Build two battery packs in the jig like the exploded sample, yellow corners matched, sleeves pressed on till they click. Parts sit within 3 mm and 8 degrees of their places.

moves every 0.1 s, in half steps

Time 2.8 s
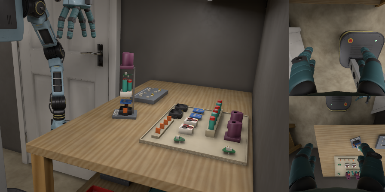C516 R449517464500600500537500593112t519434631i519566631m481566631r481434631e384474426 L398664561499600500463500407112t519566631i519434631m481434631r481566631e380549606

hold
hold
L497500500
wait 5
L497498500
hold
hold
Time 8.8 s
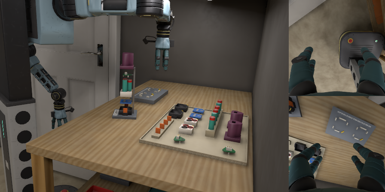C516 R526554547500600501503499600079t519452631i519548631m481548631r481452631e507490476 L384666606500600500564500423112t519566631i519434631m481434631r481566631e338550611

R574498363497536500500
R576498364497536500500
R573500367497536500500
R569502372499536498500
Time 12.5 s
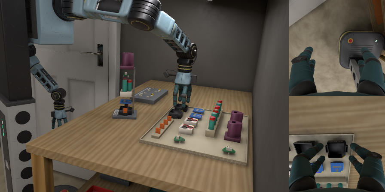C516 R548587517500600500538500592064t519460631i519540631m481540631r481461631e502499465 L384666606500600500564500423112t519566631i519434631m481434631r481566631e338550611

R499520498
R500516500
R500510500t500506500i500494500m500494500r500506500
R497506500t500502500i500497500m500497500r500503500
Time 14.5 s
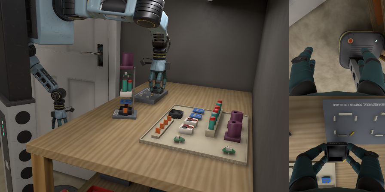C516 R520579545500600500538500593046t519469631i519531631m481531631r481469631e506497475 L384666606500600500564500423112t519566631i519434631m481434631r481566631e338550611

R420516572e516506567
R445526547e510508554
R470528524
R488522507
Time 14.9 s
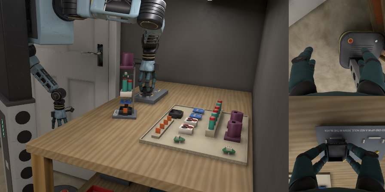C516 R510582555500600500538500593046t519469631i519531631m481531631r481469631e509498484 L384666607500600500564500423112t519566631i519434631m481434631r481566631e338550611

hold
hold
hold
hold
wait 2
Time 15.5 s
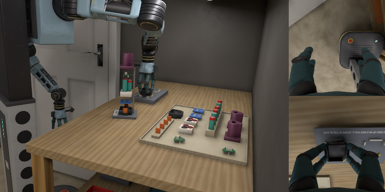C516 R509584555500600500537500593046t519469631i519531631m481531631r481469631e509499485 L384666606500600500564500423112t519566631i519434631m481434631r481566631e338550611

R500500497
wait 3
R499498498
R499498496
R497498493499502498500
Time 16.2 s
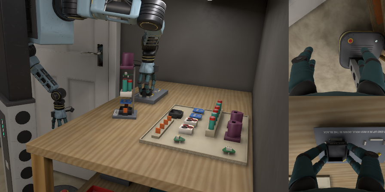C516 R509584555500600500537500593046t519469631i519531631m481531631r481469631e509499484 L384666606500600500564500423112t519566631i519434631m481434631r481566631e338550611

R498502494
R497504497
R499508498
R499508498
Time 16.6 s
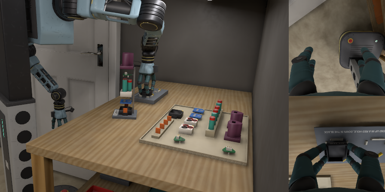C516 R509585554500600500538500592046t519469631i519531631m481531631r481469631e508499484 L384666606500600500564500423112t519566631i519434631m481434631r481566631e338550611

R499510498
R499510498
hold
hold
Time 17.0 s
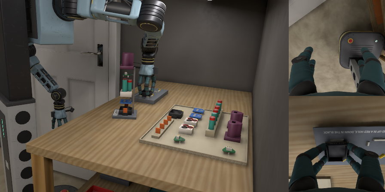C516 R509586554500600499538500592046t519469631i519531631m481531631r481469631e508500485 L384666606500600500564500423112t519566631i519434631m481434631r481566631e338550611

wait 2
R497500500t500505500i500492499m500491499r500508499
R499502498t500499500i500499500m500499500r500501500
Rt500498500i500502500m500502500r500498500
Rt500496500i500504500m500504500r500496500
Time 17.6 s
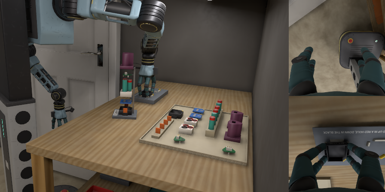C516 R509587554501600499538500592050t519467631i519533631m481533631r481467631e508500485 L384666606500600500564500423112t519566631i519434631m481434631r481566631e338550611

Rt500495500i500506500m500506500r500494500
R499496498t500495500r500494500
R499484496t500497500r500496500
R504470489t500497500i500504500m500503500r500497500
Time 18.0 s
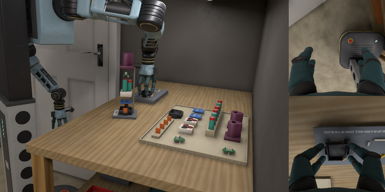C516 R510586554500600500538500592059t519462631i519538631m481538631r481462631e508500485 L384666606500600500564500423112t519566631i519434631m481434631r481566631e338550611

R517464463r500498500
R531468436i500502500m500502500
R547478406
R559488385
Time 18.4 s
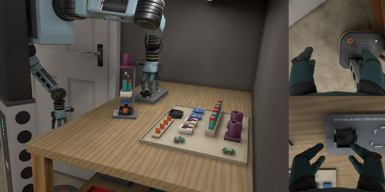C516 R515581543501600500538500592063t519460631i519540631m481540631r481461631e506498475 L384666607500600500564500423112t519566631i519434631m481434631r481566631e338550611

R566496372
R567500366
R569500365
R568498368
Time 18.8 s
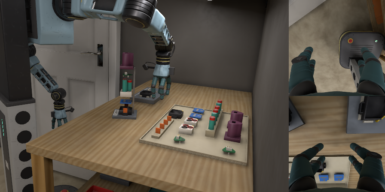C516 R526581521500600500538500592063t519460631i519540631m481540631r481461631e498497458 L384666606500600500564500423112t519566631i519434631m481434631r481566631e338550611

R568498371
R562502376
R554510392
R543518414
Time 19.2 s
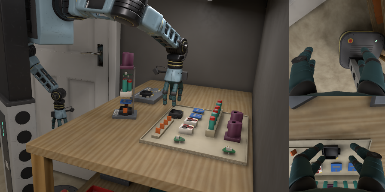C516 R536582501500600500538500592063t519460631i519540631m481540631r481460631e491496449 L384666606500600500564500423112t519566631i519434631m481434631r481566631e338550611

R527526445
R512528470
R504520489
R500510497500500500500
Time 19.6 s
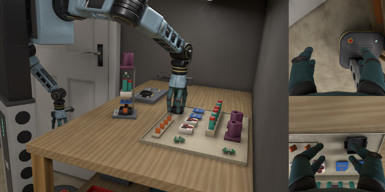C516 R539586496500600500538500592063t519460631i519540631m481540631r481460631e490496448 L385666606500600500564500423112t519566631i519434631m481434631r481566631e338550611

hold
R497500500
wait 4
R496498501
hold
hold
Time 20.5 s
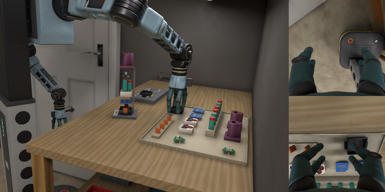C516 R539586496500600500538500592063t519460631i519540631m481540631r481460631e491496448 L384666606500600500564500423112t519566631i519434631m481434631r481566631e338550611

hold
R499488506
R500478513
R505478535500498500500
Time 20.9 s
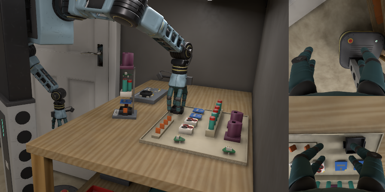C516 R539584497500600500538500592063t519460631i519540631m481540631r481460631e491496448 L384666606500600500564500423112t519566631i519434631m481434631r481566631e338550611

R510486557500496500500
R512496570500494500500e539502545
R511504568e536502548
R509510549e529500539
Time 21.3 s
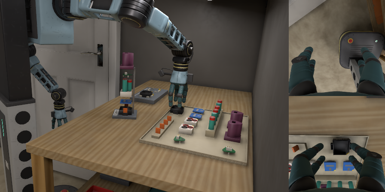C516 R541584506500600500536500593063t519460631i519540631m481540631r481460631e496497454 L384666606500600500564500423112t519566631i519434631m481434631r481566631e338550611

R503516526
hold
R498506501
hold
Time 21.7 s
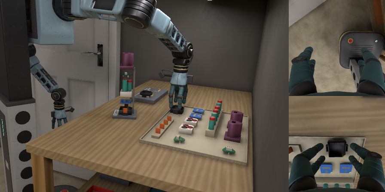C516 R542586510500600500536500593063t519460631i519540631m481540631r481460631e498497457 L384666606500600500564500423112t519566631i519434631m481434631r481566631e338551611

R498500501
hold
hold
R497504500
R497512500
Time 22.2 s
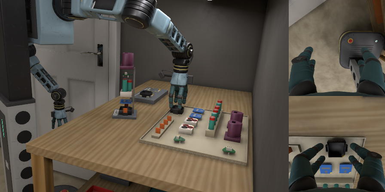C516 R542586510500600500536500593063t519460631i519540631m481540631r481460631e498497458 L384666606500600500564500423112t519566631i519434631m481434631r481566631e338551611

R497518500
R497520500
R497516500
R497512500t500506500i500494500m500494500r500506500
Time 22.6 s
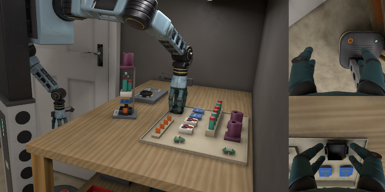C516 R542590510500600500536500593063t519460631i519540631m481540631r481460631e499498459 L384666606500600500564500423112t519566631i519434631m481434631r481566631e338551611

R497506500t500502500i500498500m500498500r500502500
R497504500t500505500i500492500m500492500r500508500
Rt500505500i500495500m500495500r500505500
Ri500495500m500495500r500505500
